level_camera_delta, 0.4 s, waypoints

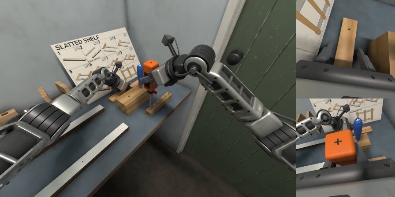R -2 259 400, -61 58 54, 66 0 75, 42. L -107 439 575, 46 71 53, 76 0 -66, 65. Base. Camera 456, 0 68 74, 100 0 0

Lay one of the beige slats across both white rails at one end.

R500499500500500500460 L500500500500500499468 B500500500
